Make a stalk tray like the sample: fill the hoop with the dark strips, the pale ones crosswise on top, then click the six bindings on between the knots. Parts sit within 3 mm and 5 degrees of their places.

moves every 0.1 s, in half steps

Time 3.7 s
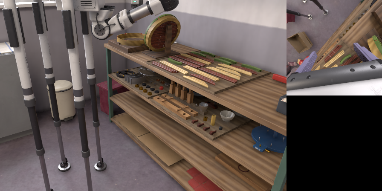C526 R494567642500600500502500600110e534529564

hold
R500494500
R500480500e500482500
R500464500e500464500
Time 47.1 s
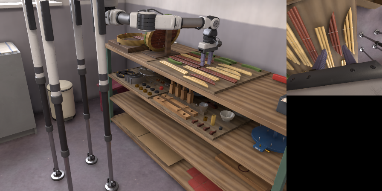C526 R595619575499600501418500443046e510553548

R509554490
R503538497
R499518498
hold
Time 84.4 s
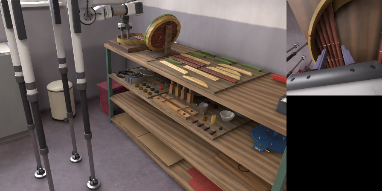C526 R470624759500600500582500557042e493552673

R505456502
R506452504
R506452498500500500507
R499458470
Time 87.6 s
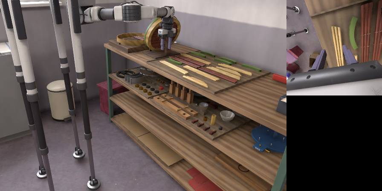C526 R544612638499600500582501557049e491546567

R500500500
hold
B504497500
B513491500
B527483500
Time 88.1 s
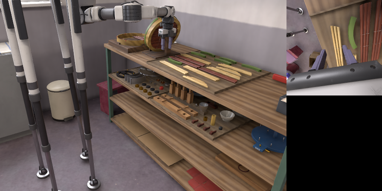C526 R545611638500600500582500557049e493546567

B539475500
B547470500
B548468500
B543472499
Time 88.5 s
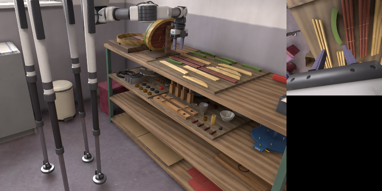C526 R567612639500600500582501557049e514546568

B533478499
B520487500
hold
hold
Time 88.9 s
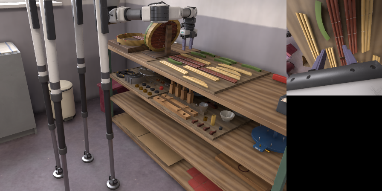C526 R579612640499600500582501557049e525546568

hold
hold
hold
hold
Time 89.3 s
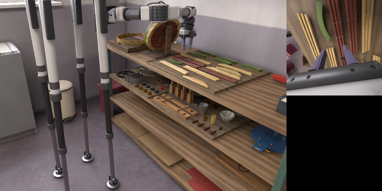C526 R578612640500600500582501557049e525546568

hold
hold
hold
R514492486
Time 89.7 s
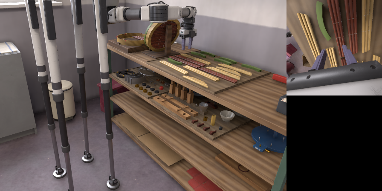C526 R578612640500600500582501557049e525546568

R529486466
R555488439
R574494418
R588500403
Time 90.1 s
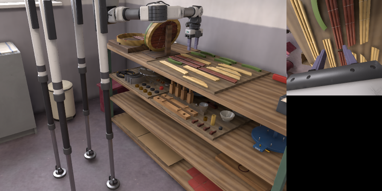C526 R585610631500600500582501557049e524545567

R593500399502498499500
R594504397
R592510397
R590526403
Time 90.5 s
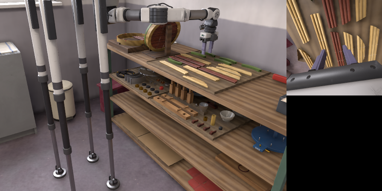C526 R606610608499600501582500558049e525548569

R586542409
R566560430
R545570451498500496500
R522564476
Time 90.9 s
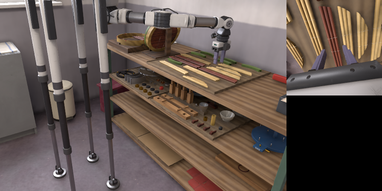C526 R619621593499600501582501558049e531556577

R510546492
R503524501
hold
hold
